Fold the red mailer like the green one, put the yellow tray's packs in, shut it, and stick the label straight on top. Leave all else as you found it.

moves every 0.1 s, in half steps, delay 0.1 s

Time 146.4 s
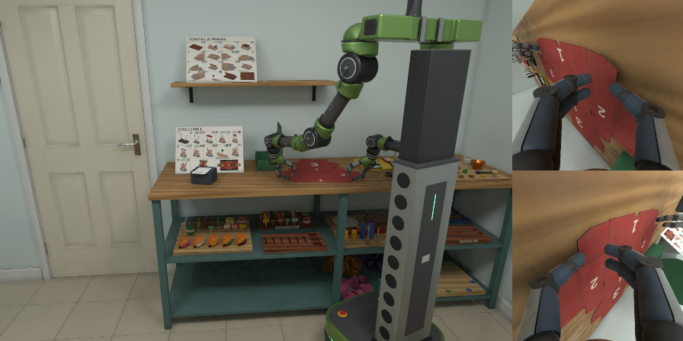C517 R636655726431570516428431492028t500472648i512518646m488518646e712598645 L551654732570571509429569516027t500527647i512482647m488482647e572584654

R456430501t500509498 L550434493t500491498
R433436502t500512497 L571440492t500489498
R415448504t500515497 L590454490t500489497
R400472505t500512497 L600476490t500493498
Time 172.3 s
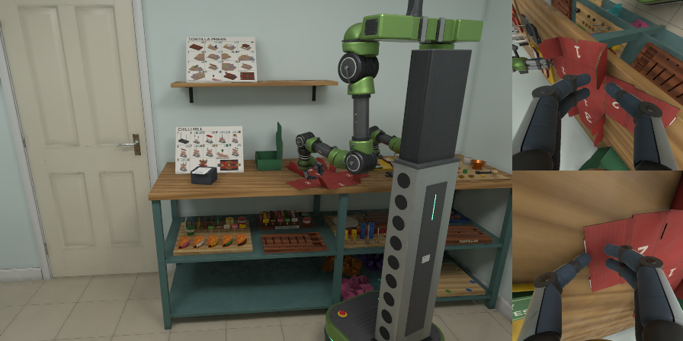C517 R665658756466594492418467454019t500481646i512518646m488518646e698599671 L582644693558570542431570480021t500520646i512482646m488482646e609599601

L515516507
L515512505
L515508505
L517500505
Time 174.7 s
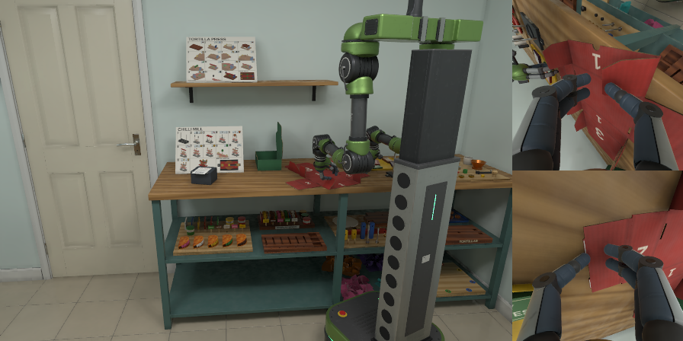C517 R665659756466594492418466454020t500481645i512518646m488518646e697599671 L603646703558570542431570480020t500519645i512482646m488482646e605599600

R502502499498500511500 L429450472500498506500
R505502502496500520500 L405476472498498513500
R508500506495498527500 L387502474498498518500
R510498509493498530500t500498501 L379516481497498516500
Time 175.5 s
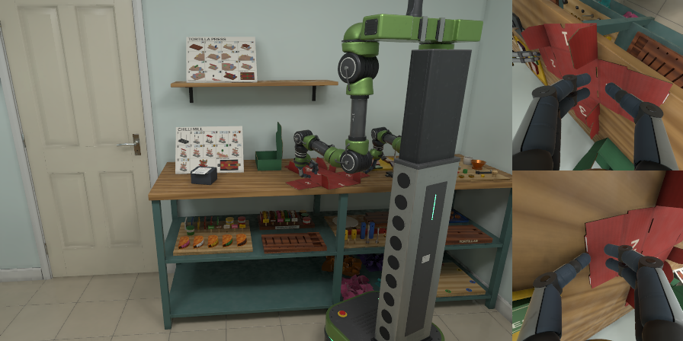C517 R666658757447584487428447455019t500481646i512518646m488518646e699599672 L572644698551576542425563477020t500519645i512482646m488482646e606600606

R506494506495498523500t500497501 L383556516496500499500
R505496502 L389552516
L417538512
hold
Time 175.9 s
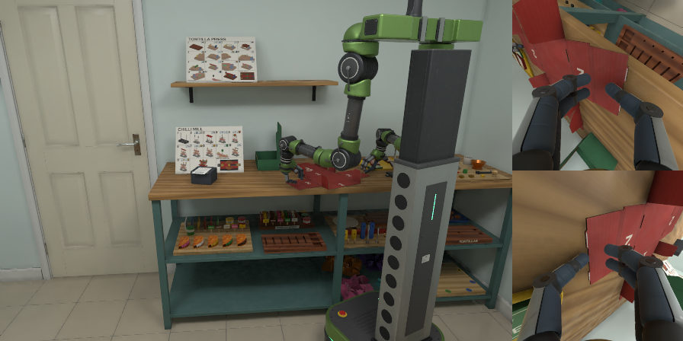C517 R667657759438576484435438456022t500479646i512518646m488518646e699599674 L554653701551576540426563476020t500519645i512482646m488482646e598600617

Rt500500499 L481508500
hold
Rt500501499
Rt500502500
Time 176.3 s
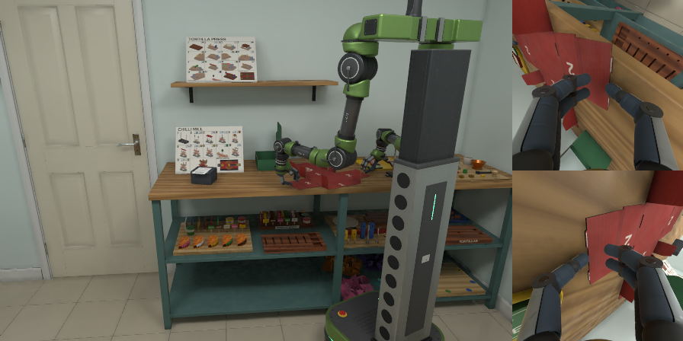C517 R667657759437576484435438456022t500479646i512518646m488518646e700599674 L550655701551576540426562476020t500519645i512482646m488482646e594599620

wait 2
R499500498
R500502500
hold
R500500500
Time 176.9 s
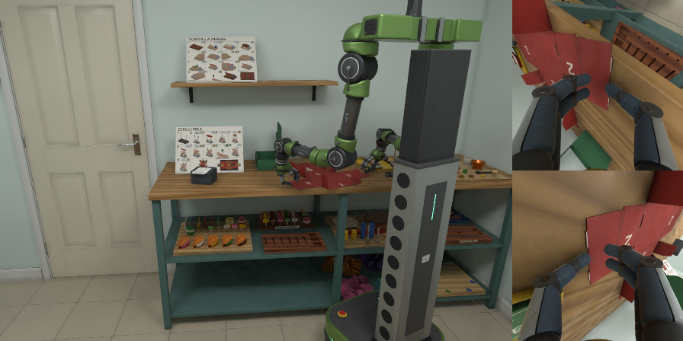C517 R667657759437576484435438456020t500481646i512518646m488518646e700599674 L550655701551576540426562476020t500519645i512482646m488482646e594599620

hold
hold
R499502498 L504512501
R499506498 L509524501
R494508496 L517526505
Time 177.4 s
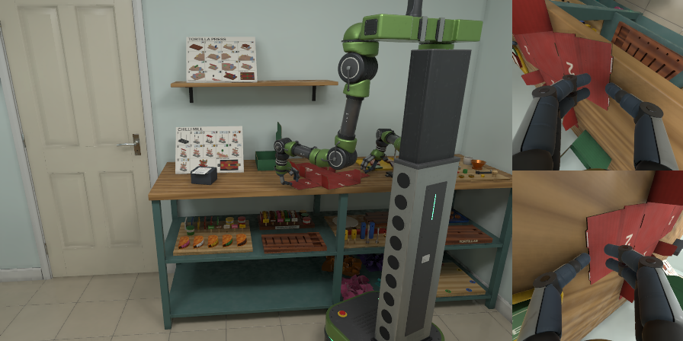C517 R667657759437576484435438456020t500481646i512518646m488518646e699599674 L550655701551576540426562476020t500519645i512482646m488482646e594599620

R489506493 L519518506
R486504490 L519506506
R486502490t500497500 L515502505t500501501
hold
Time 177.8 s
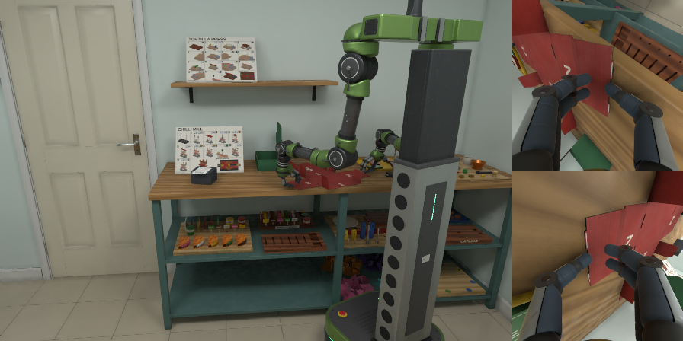C517 R666658759437576484435438456018t500483645i512518646m488518646e699599674 L553658702551576540425562476019t500518644i512482646m488482646e595599620

R492500494 L510500503
R492492494t500498501 L510490503
R492478494 L510478503t500500501
R489462493t500500501 L512462504
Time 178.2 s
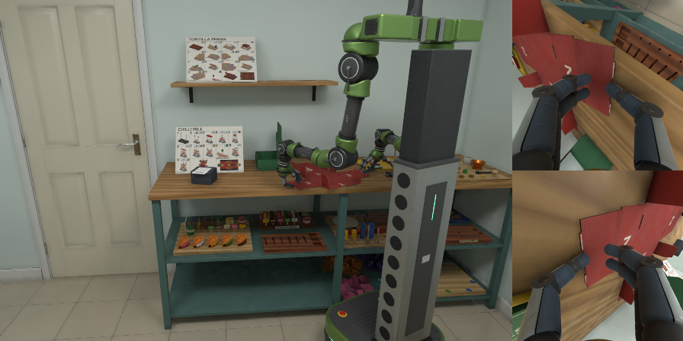C517 R665658758438577485435438456021t500479645i512518646m488518646e699599674 L553657703550577540425562475021t500521646i512482646m488482646e595599620

R486448490t500503500 L517448505t500496500
R475438483t500505499 L529438509
R460436476t500508498 L543436515t500493498
R441442465t500510498 L562442525t500491497
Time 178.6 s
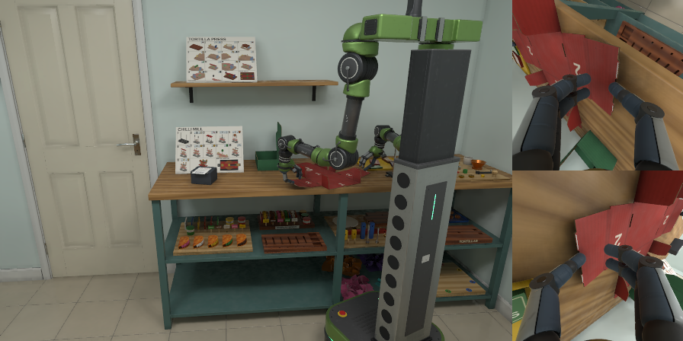C517 R664651758438577485435439456027t500474647i512518646m488518646e699599673 L555651704550577540425561475026t500525648i512482646m488482646e596599619

R424454459t500512498 L578454534t500489497
R411478451t500512498 L590478540501500496500t500489497
R403504447t500508499 L597502542t500493499
R411524451t500501501 L590522539t500500501
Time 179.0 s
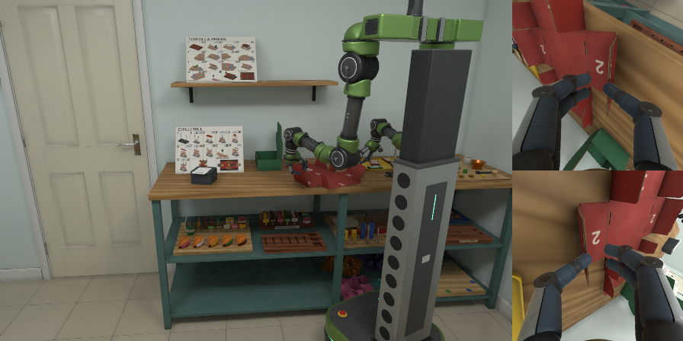C517 R654642753438577486434439455015t500486644i512518646m488518646e698599671 L564642708549577540424561476015t500514643i512482646m488482646e597599619

R423536455t500496502 L581536533t500504502
R439544464t500493502 L566544526t500507503
R454546472t500491503 L551548518t500509503
R470536481t500491503 L532536512t500510503
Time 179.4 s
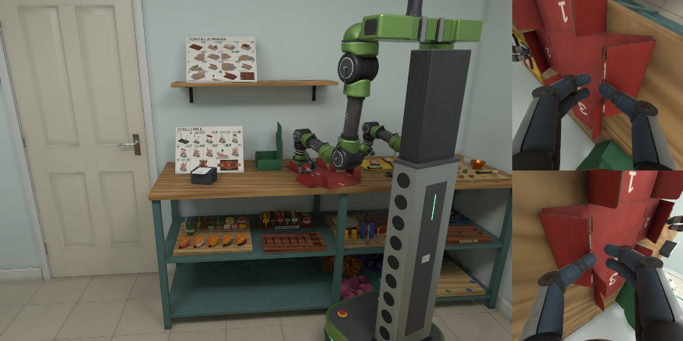C517 R642646747438577484435438456011t500489643i512518646m488518646e698600668 L577646715550577540425562475011t500510643i512482646m488482646e599600618

R488522489t500490503 L514522504t500510503
R510496503t500492502 L491496493t500508502
R532474514t500494501 L471474483t500506502
R548458521 L453458476
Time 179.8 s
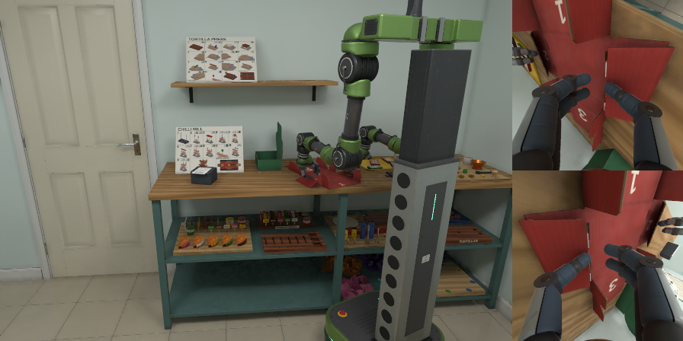C517 R638650745437576484435438456020t500481646i512518646m488518646e698600668 L580650716550577540425562475020t500520646i512482646m488482646e599600618

R555452525 L448452472
R558446526t500499500 L443446471t500501500
R555446525 L445446470t500499499
R543458519t500502499 L458458477t500498499
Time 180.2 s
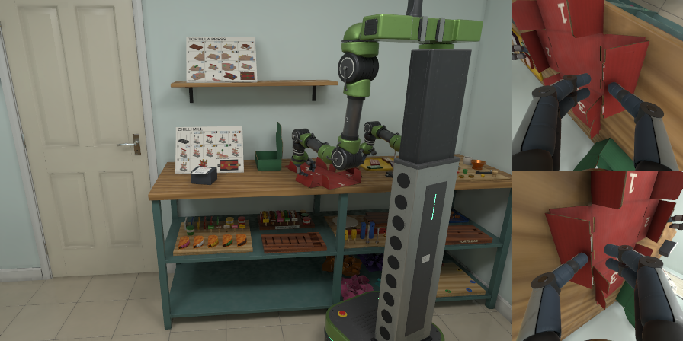C517 R646644749437576484435438456024t500477646i512518646m488518646e698600669 L573644712550576540426562475024t500524647i512482646m488482646e598600618

Rt500503499 Lt500497499
Rt500504499 Lt500497499
R504496499
hold
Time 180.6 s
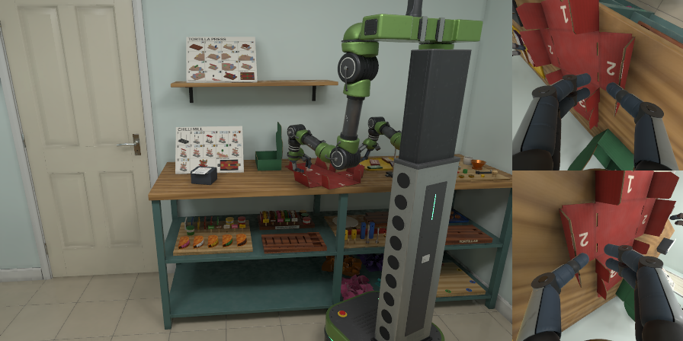C517 R651639751437576484435438456021t500479646i512518646m488518646e698599670 L567639709550576540426562475022t500521646i512482646m488482646e597600619

Lt500499500
hold
hold
R499494498 L502494499
R499480498e499482503 L501480497e499482503
